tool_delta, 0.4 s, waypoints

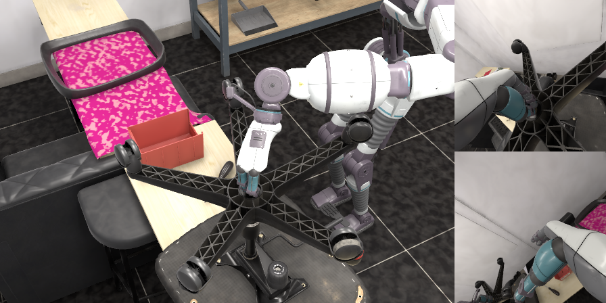R -46 657 1557, 1 33 -94, -96 25 8, 119, tips 21 -14 152, 30 130 154, 6 130 155. L 30 967 826, 0 100 -1, 25 1 97, 0, tips 21 -52 153, 34 -65 155, 9 -64 154. Camera 1388, -2 72 70, 100 3 0

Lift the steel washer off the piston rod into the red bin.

R500500500t500500500 L498501501497498500500t500496499i500503499m500502499
